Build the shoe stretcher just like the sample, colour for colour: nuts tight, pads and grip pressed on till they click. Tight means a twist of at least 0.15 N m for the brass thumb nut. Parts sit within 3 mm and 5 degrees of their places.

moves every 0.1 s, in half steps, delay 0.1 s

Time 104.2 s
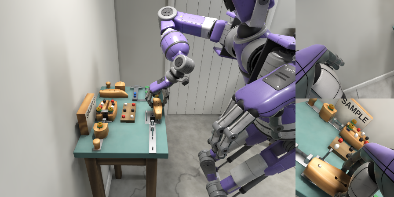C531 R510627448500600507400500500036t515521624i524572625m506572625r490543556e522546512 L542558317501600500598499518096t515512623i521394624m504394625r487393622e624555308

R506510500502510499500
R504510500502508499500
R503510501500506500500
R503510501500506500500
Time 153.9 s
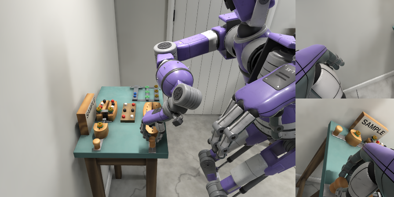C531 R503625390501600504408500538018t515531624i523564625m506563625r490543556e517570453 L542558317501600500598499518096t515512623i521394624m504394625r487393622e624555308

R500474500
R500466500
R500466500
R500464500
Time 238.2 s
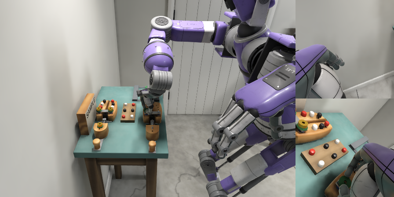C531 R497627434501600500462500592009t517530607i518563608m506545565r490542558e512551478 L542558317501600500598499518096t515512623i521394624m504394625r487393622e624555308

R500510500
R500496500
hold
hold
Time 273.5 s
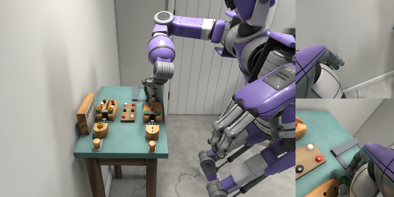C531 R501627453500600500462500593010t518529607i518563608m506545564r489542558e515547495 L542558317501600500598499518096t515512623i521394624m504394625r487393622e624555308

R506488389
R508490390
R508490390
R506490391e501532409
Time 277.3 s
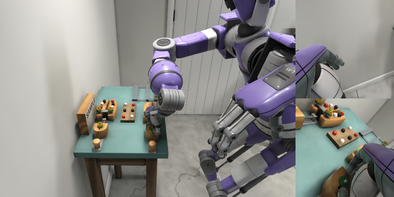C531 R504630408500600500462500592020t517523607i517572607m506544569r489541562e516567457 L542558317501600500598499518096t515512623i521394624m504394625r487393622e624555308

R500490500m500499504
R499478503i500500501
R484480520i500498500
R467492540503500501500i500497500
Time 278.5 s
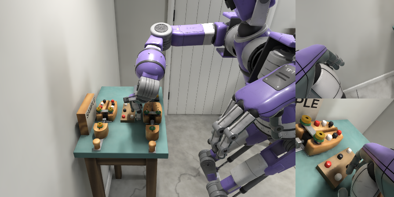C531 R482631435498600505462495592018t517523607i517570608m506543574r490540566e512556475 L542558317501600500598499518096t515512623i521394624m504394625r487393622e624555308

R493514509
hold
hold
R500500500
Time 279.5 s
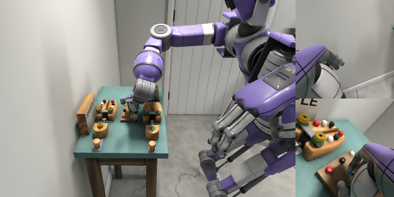C531 R481635437498600505462494592013t517527606i517567608m506543574r490540565e512558475 L542558317501600500598499518096t515512623i521394624m504394625r487393622e624555308

R500510500i500499500
R500510500t500502499i500497499m500500498r500500499
R500510500t500501501i500500499m500501500r500500501
R500510500t500501500i500501500m500500501
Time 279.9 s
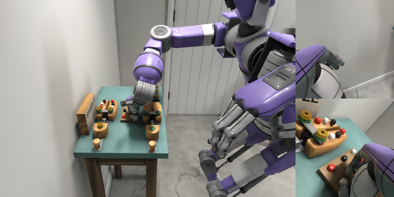C531 R481637437498600505462494592012t517527606i518565607m506543573r490540565e512560475 L542558317501600500598499518096t515512623i521394624m504394625r487393622e624555308

R500508500m500500501r500500501
R500506500
hold
hold
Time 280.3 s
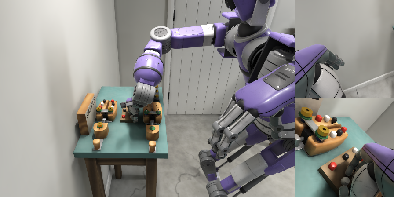C531 R481638437498600505462494592013t517527606i517566608m506544574r490540566e513560475 L542558317501600500598499518096t515512623i521394624m504394625r487393622e624555308

hold
Rt501504500i501496500
hold
Ri500495500
Rt500502500i500495500
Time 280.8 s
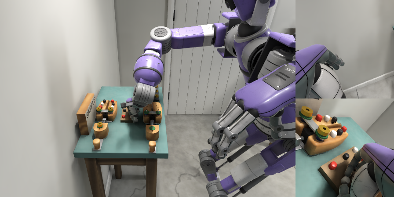C531 R481638437498600505462494592007t518531606i518563608m506543574r490540566e513560475 L542558317501600500598499518096t515512623i521394624m504394625r487393622e624555308

Rt500502500i500495500
Rt500502500i501495500
Rt500499500i500499500
R500500500t500501499i500498498m500500499r500500499
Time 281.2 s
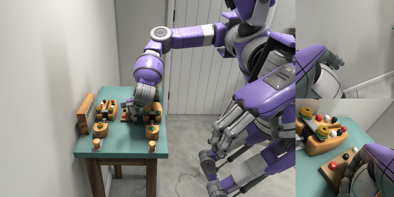C531 R481638437498600505462494592004t518532606i518559608m506543574r490540566e513560475 L542558317501600500598499518096t515512623i521394624m504394625r487393622e624555308

Rt501503498i501496497m500500497r500500497
Rt501505498i501495497
R500496500m500500497r500500497
R500486500t500505498i501494498m500500497r500500497
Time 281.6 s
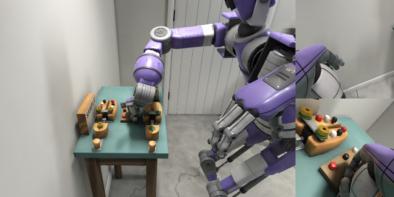C531 R481638437498600505462494592003t518533606i518559607m506543571r490540563e513560475 L542558317501600500598499518096t515512623i521394624m504394625r487393622e624555308

R503474503m500500497r500500497
R513466510t500505498i501493497m500500497r500500497
R526466521m500500497r500500497
R546470537
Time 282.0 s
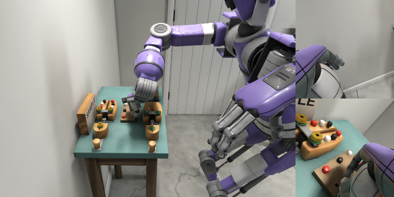C531 R484632439497600505462494592003t518533606i518559608m507544567r490540560e512556479 L542558317501600500598499518096t515512623i521394624m504394625r487393622e624555308

R561476546m500500497r500501497e505472552
R561480546e505456539
R551488539502500499500e506450524
R537500526m500501498r500501499e503466507
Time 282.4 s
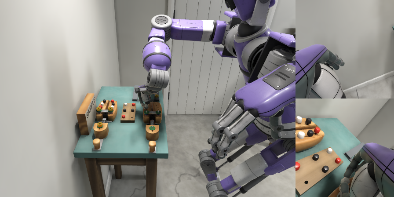C531 R496627448497600505462494592003t518533606i518559608m507544564r490541557e513548488 L542558317501600500598499518096t515512623i521394624m504394625r487393622e624555308

R519508514e502484504
hold
hold
hold
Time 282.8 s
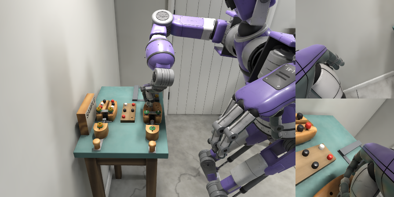C531 R498628450497600506462494592003t518533606i518559608m507545563r490542556e514546488 L542558317501600500598499518096t515512623i521394624m504394625r487393622e624555308

R500500500
R500502500
R500506500
R501510502
R501510502
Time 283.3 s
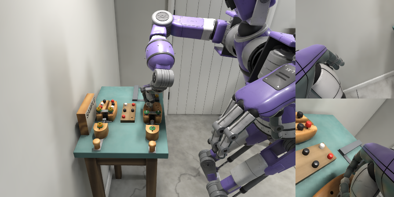C531 R498629450497600506462494592003t518533606i518559608m507545563r490542556e514547487 L542558317501600500598499518096t515512623i521394624m504394625r487393622e624555308

R500510500
hold
hold
Rt500506497i502492496r500501500
Rt501513494i503487493m500500501r500500501
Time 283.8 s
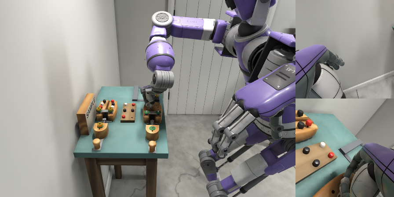C531 R498630450497600506462494592003t518533606i518559608m507545563r490542556e513547487 L542558317501600500598499518096t515512623i521394624m504394625r487393622e624555308

Rt502519489i504481488r500500501
R500504500t503520488i502480486
R500506500t504520488i499480486r500501499
R503508501m500500499
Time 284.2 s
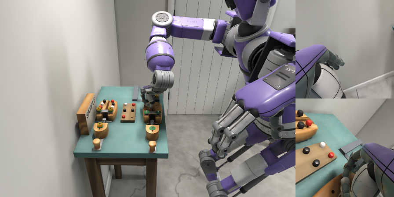C531 R498630450497600506462494592003t517534606i519559608m507545564r490542557e513547487 L542558317501600500598499518096t515512623i521394624m504394625r487393622e624555308

R503510501
R503514501
R503518501
R503520501
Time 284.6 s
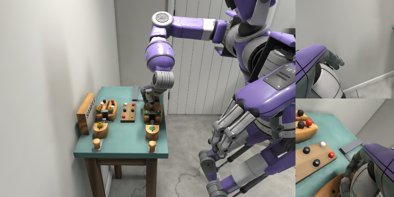C531 R498631450497600506462493592003t518534606i519559608m507545563r490543556e513548487 L542558317501600500598499518096t515512623i521394624m504394625r487393622e624555308

R503522501
R502514499
R502510499
R501506502
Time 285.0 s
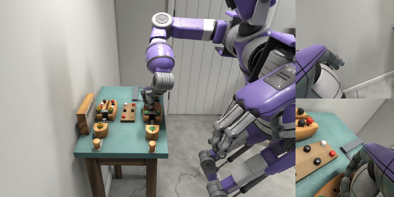C531 R498632450497600506462493592003t518534606i519559608m507545563r490543556e513548487 L543558317501600500598499518096t515512623i521394624m504394625r487393622e624555308

R503502501
R502500499
hold
hold
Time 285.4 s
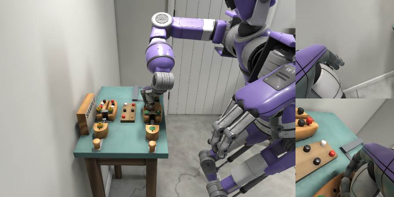C531 R498632450497600506462494592003t518534606i519559609m507545563r490543556e513548487 L542558317501600500598499518096t515512623i521394624m504394625r487393622e624555308

R498502501t502517490i503482488m500501499
R496502500i503482489
Rt502519489i504481487
R496502502t502521487i504479485
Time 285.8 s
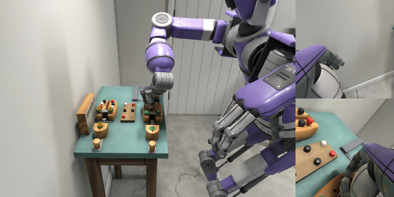C531 R498632450497600506462494592003t517534606i518559609m507546562r490543556e513548487 L542558317501600500598499518096t515512623i521394624m504394625r487393622e624555308

Rm500500501
hold
hold
R498502501
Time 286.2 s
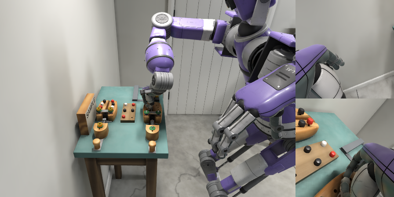C531 R498632450497600506462494592003t517534606i519559609m507546563r490543556e513548487 L542558317501600500598499518096t515512623i521394624m504394625r487393622e624555308

R496502502
hold
hold
R498502501
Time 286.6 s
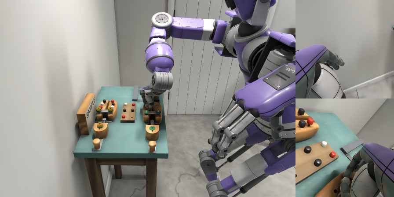C531 R498632450497600506462494592003t517534606i519559609m507546563r490543556e513548487 L542558317501600500598499518096t515512623i521394624m504394625r487393622e624555308

hold
Rt502516491i503483490
Rt501506497i501494497
Rt500499500i500501500
Rt500498500
Rt500497500i500502500
Rt500497501i500503500
Rt500494502i499507500m500499502r500499502
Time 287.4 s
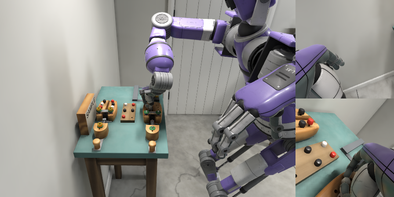C531 R497632450497600506462494592006t517531606i519560608m507546563r490543556e513548487 L542558317501600500598499518096t515512623i521394624m504394625r487393622e624555308

Rt500493500i499508499m500499505r500499505
Rt500493500i499505499m500500506r500497506
Rt500494500i499501499m500500506r500498507
R499500498m500500505
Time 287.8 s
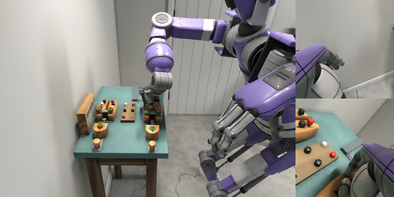C531 R497632450497600506462494592016t517525606i518568608m507545568r490541561e513548487 L542558317501600500598499518096t515512623i521394624m504394625r487393622e624555308

R496492500i500499500m500499505r500500503
R487486499t500499500r500500502
R467490499t500503500
R446500496t500504500
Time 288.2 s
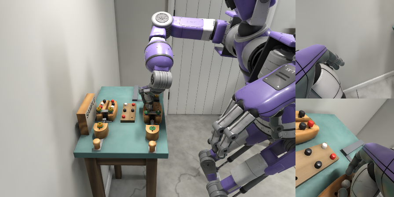C531 R495630450497600506462494592018t517523606i517567607m507544574r490540566e513547487 L542558317501600500598499518096t515512623i521394624m504394625r487393622e624555308

R438506496t500504500
R440506497
R458510498500500500500
R476516499
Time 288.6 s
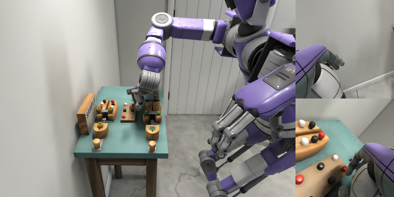C531 R483631450498600506462494592014t517527606i517567608m507544574r490540566e513549485 L542558317501600500598499518096t515512623i521394624m504394625r487393622e624555308

R489512500
R497504499
hold
hold
hold
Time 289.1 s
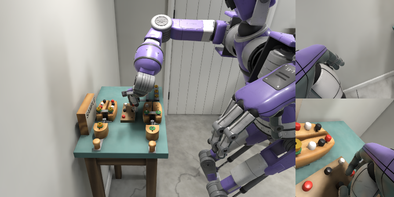C531 R481633449498600506462494592013t517527606i517567608m507544574r490540566e513550484 L542558317501600500598499518096t515512623i521394624m504394625r487393622e624555308

R500504500
R500508500
R500510500
R500510500
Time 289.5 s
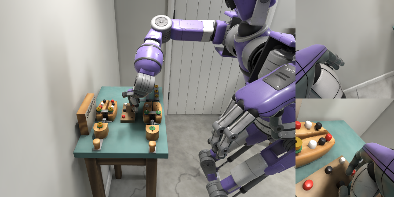C531 R481634449498600506462494592013t517527606i517567608m507544574r490540566e513551484 L542558317501600500598499518096t515512623i521394624m504394625r487393622e624555308

R500510500
R499510498
R499510498
R500510500
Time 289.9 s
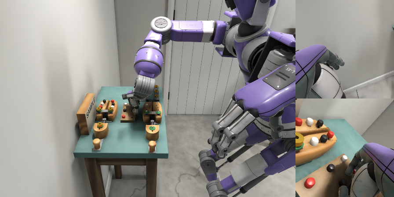C531 R481637449498600506462494592013t517527606i517567608m507544574r490540566e513552483 L542558317501600500598499518096t515512623i521394624m504394625r487393622e624555308

R500510500
R502510499
hold
hold
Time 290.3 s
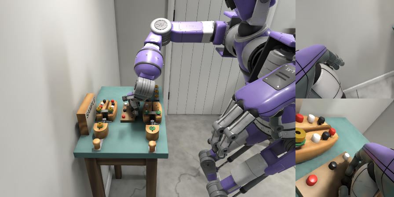C531 R481638449498600506462494592013t517527606i517567608m507544574r490540566e513554483 L542558317501600500598499518096t515512623i521394624m504394625r487393622e624555308

hold
Rt500503500i500495500
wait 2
Rt500503500i500495500
hold
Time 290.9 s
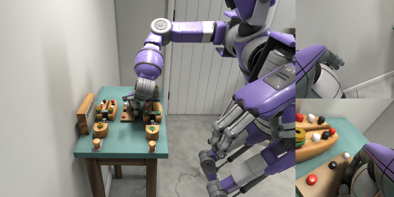C531 R481638449498600506462494592008t517530606i518562608m507544574r490540566e513554483 L542558317501600500598499518096t515512623i521394624m504394625r487393622e624555308

Rt500503500i500495500
Rt500503500i500501500
Rt500499500i500499499
Rt501501499i501496498m500500499r500500499
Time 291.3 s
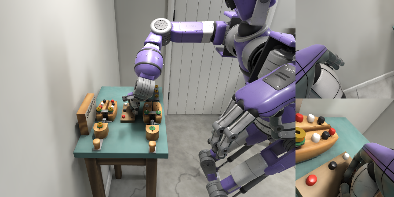C531 R481638449498600506462494592004t517533606i518560608m507544574r490540566e513554483 L542558317501600500598499518096t515512623i521394624m504394625r487393622e624555308

Rt501503498i501493497m500500497r500500497
R500494500t501505497
R500482500t500506498i501493498m500500497r500500497
R500466500i501493497m500500497r500500497
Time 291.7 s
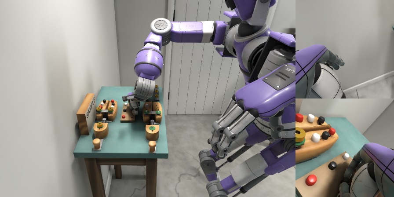C531 R481637449498600506462494592003t518533606i518559608m507544571r490540563e513552483 L542558317501600500598499518096t515512623i521394624m504394625r487393622e624555308

R503450501m500500497
R522448501m500500497r500500497
R557460502e505464517
R583474502m500500497r500501497
